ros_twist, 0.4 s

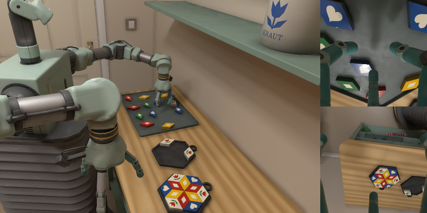R 355 -372 284, 0 0 -100, 0 100 0, 142, tips 0 -82 147, 71 41 147, -71 41 147. L 485 427 65, 1 0 -100, 100 2 1, 56, tips 0 36 146, 31 -18 147, -31 -18 146. Base. Camera 468 -773 749, 0 86 -51, 100 2 4

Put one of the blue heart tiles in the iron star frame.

right_twist: {linear: {x: 0.000, y: 0.001, z: 0.000}, angular: {x: 0.00, y: 0.00, z: 0.00}}
right_gripper: {position: 0.142}
right_thumb: {thumb_x: 0.000, thumb_y: 0.000, thumb_z: 0.000}
right_index: {index_x: 0.000, index_y: 0.000, index_z: 0.000}
right_middle: {middle_x: 0.000, middle_y: 0.000, middle_z: 0.000}
left_twist: {linear: {x: -0.046, y: 0.141, z: -0.028}, angular: {x: 0.01, y: 0.01, z: 0.52}}
left_gripper: {position: 0.057}
left_thumb: {thumb_x: 0.000, thumb_y: 0.000, thumb_z: 0.000}
left_index: {index_x: 0.000, index_y: 0.000, index_z: 0.000}
left_middle: {middle_x: 0.000, middle_y: 0.000, middle_z: 0.000}
cmd_vel: {linear: {x: 0.000, y: 0.000}, angular: {z: 0.000}}
